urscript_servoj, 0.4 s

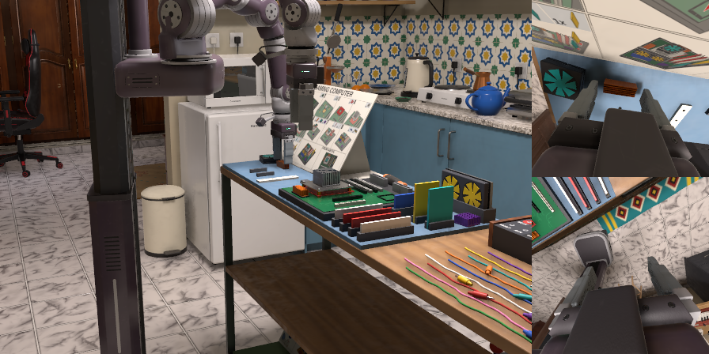R joints 39 -2 55 99 0 27 -40, 292 -378 296, 0 0 -100, 0 -100 0, 94. L joints 36 66 32 70 0 12 -21, 375 416 46, 0 0 -100, 26 -97 0, 78. Torso joints 917. Base. Camera 39 -1748 512, 12 96 -24, 99 -13 -1
servoj([0.6889, -0.0275, 0.9666, 1.7306, 0.0009, 0.4732, -0.6898]) # right
rq_move(0) # right
servoj([0.6278, 1.1567, 0.5540, 1.2256, 0.0043, 0.2033, -0.3679]) # left
rq_move(44) # left
set_torso([0.917])
set_base([0.000, 0.000, 0.0000])

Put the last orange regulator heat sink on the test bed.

servoj([0.6269, 1.2091, 0.5467, 1.1845, 0.0088, 0.1966, -0.3713]) # left
set_base([0.000, 0.000, 0.0005])
